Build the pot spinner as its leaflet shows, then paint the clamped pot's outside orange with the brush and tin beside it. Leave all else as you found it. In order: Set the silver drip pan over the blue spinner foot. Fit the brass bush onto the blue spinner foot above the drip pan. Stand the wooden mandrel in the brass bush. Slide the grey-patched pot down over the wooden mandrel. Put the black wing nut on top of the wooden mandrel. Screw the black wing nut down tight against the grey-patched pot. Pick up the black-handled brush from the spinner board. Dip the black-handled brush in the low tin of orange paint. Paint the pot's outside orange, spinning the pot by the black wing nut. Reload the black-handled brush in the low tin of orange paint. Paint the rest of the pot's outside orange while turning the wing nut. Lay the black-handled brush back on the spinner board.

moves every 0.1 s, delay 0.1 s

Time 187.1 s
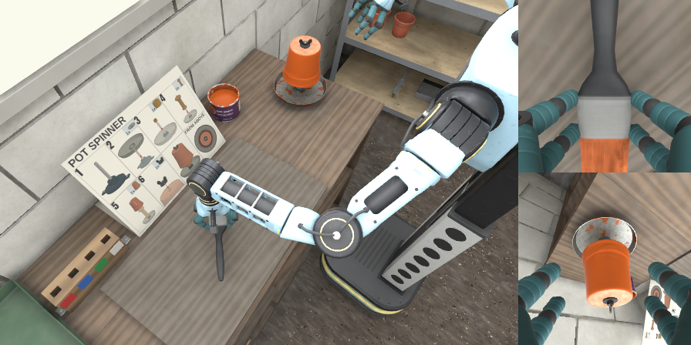C557 R582664497451587492504493400080t518452631i519548631m481548631r481452631e685626506 L473714349500600500402500479044t519530630i519469631m481470631r481530630e543656317

L502501500500433500500e503514512
L501508500500451500500
L501515499
L501521499
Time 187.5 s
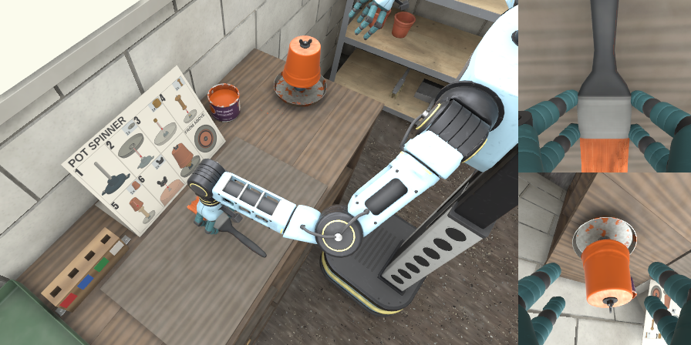C557 R582664497451587492504494400080t518452631i519548631m481548631r481452631e685626506 L473715350500600500443500418044t519530630i519469631m481470631r481530630e544660320

L501524500
L501521500
L502517500
L502510500
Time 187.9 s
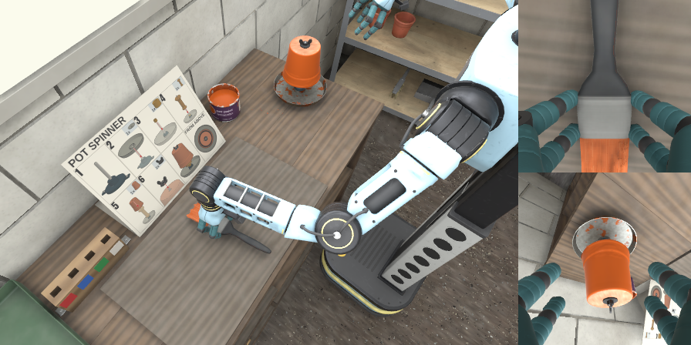C557 R582664497451587492504493400080t518452631i519548631m481548631r481452631e685626506 L473722349500600500450500413044t519530630i519469631m481470631r481530630e545662322

hold
hold
hold
hold
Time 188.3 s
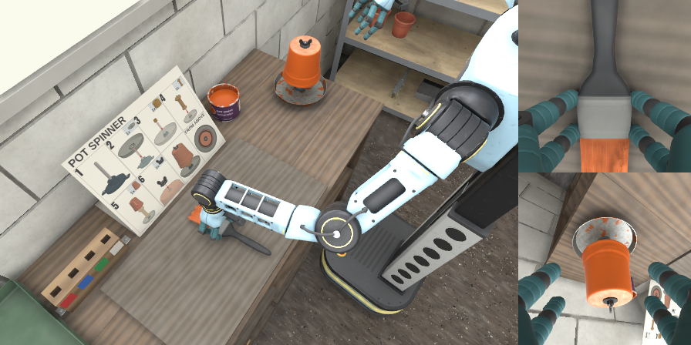C557 R582664497451587492504493400080t518452631i519548631m481548631r481452631e685626506 L473725349500600500450500413044t519530630i519469631m481470631r481530630e545663322

hold
R501500500 L500499500
hold
R501501501
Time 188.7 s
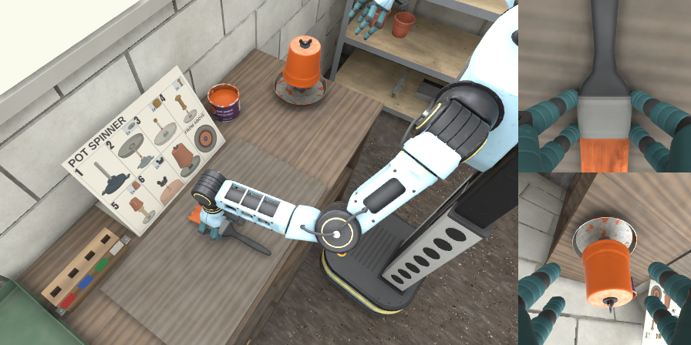C557 R582664497451587492504493400080t518452631i519548631m481548631r481452631e685626506 L473725349500600500450500413044t519530630i519469631m481470631r481530630e545663322

hold
R501500500
hold
hold
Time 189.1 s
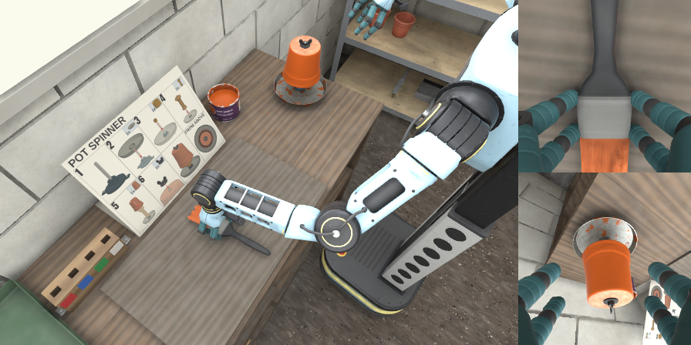C557 R582665497451587492504493400080t518452631i519548631m481548631r481452631e685626506 L473725350500600500450500413044t519530630i519469631m481470631r481530630e545663323

Lt500488498i500521494m500519496r500481496
L501497499t500501500i500501500m500499500r500499500
L501488499t500502500i500498500m500498500r500502500
L501478500t500504500i500496500m500496500r500504500
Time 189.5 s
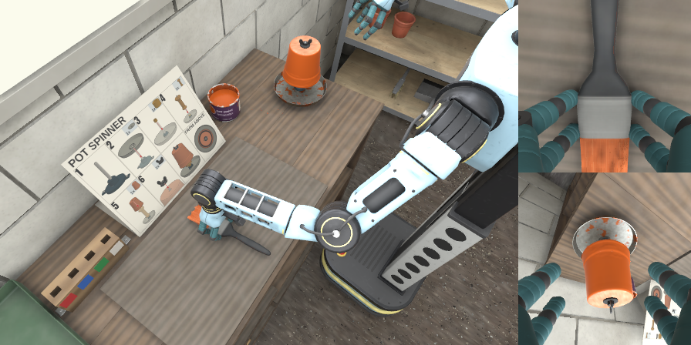C557 R582665497451587492504493400080t518452631i519548631m481548631r481452631e685626506 L473725349500600500450500413046t519531631i519469631m481469631r481531631e545663323

L501469500t500509500i500491500m500491500r500509500
L502463500t500509500i500491500m500491500r500509500
L504459499500500503500t500506500i500494500m500494500r500506500e501493489
L507455500500500507500t500502500i500498500m500498500e507495483
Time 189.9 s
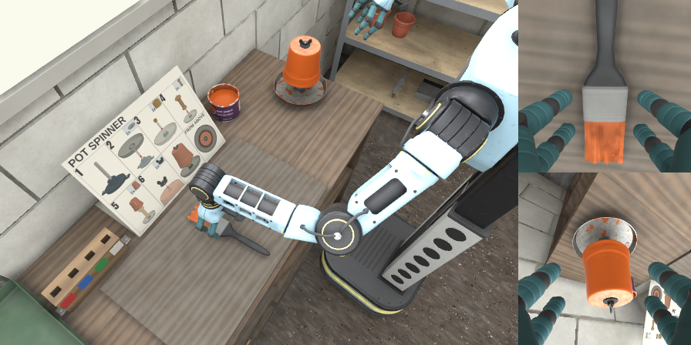C557 R582665497451587492504493400080t518452631i519548631m481548631r481452631e685626506 L473716349500600500450500413062t519539631i519461631m481461631r481539631e544661320

L511451500500500513500e516497475
L515447500500500518500e521498472
L518445499500500521500
L519446499500500521500
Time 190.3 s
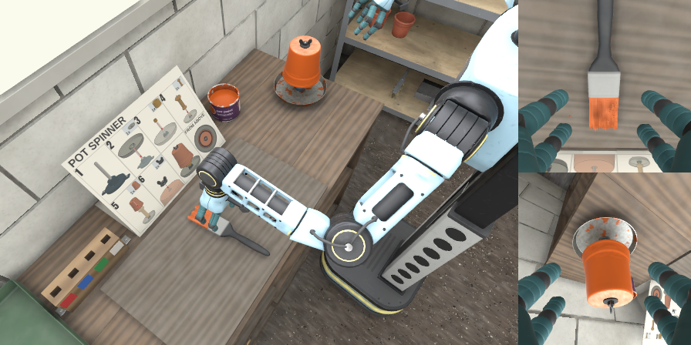C557 R582665497451587492505493400080t518452631i519548631m481548631r481452631e685626506 L475701350487599500451493413066t519541631i519459631m481459631r481541631e549660313

L516454499500500518500
L512465500500500513500
L507479500500500508500
hold
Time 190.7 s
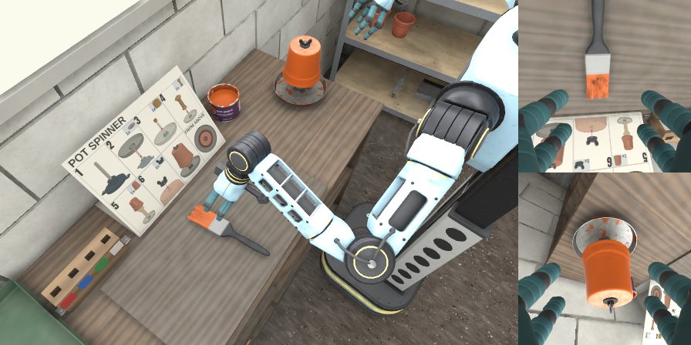C557 R582665497451587492505493400080t518452631i519548631m481548631r481452631e685626506 L480685349466594500453483413066t519541631i519459631m481459631r481541631e556660306

hold
hold
hold
hold
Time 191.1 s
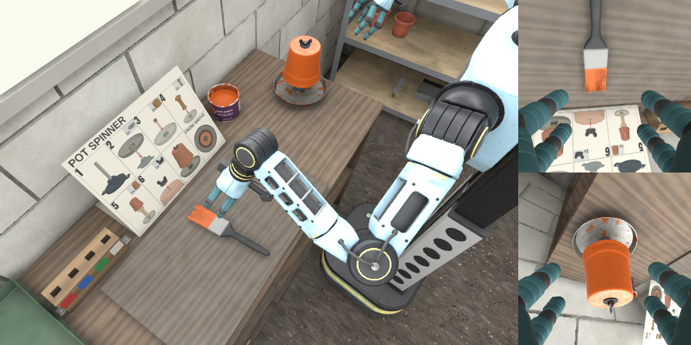C557 R582665497451587492505493400080t518452631i519548631m481548631r481452631e685626506 L481683349463593500454481413066t519541631i519459631m481459631r481541631e557660306

hold
hold
hold
hold
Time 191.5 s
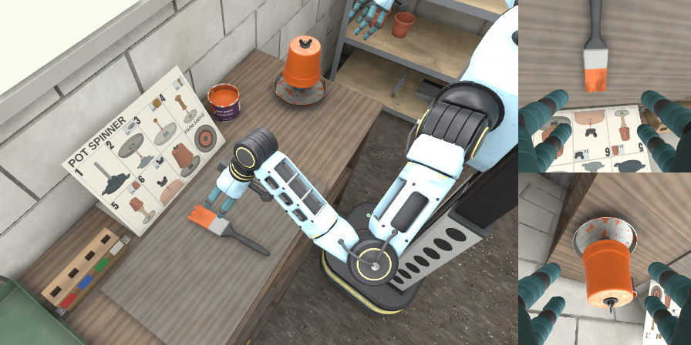C557 R582665497451587492504493400080t518452631i519548631m481548631r481452631e685626506 L481683349463593500454481413066t519541631i519459631m481459631r481541631e557660306

hold
hold
hold
hold
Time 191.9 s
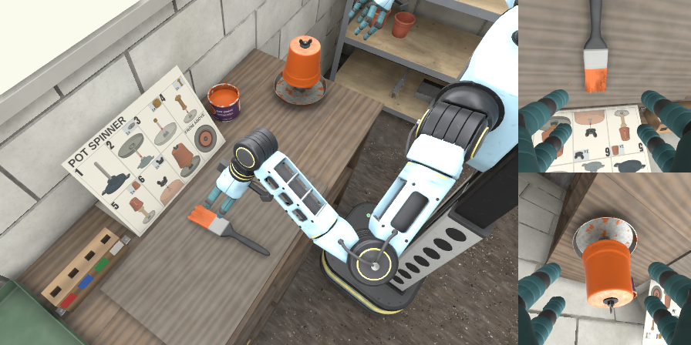C557 R582665497451587492504493400080t518452631i519548631m481548631r481452631e685626506 L481683349463593500454481413066t519541631i519459631m481459631r481541631e557660306

hold
hold
hold
hold
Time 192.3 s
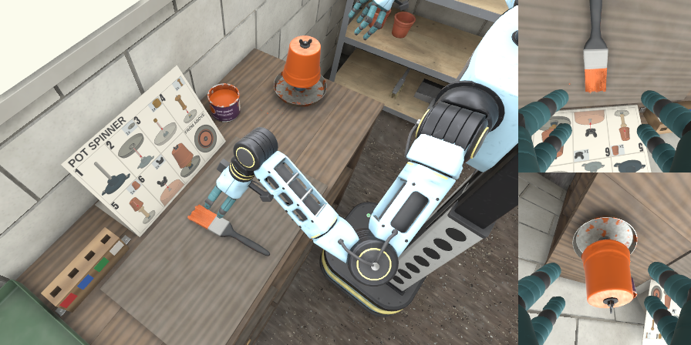C557 R582665497451587492504493400080t518452631i519548631m481548631r481452631e685626506 L481683349463593500454481413066t519541631i519459631m481459631r481541631e557660306

done
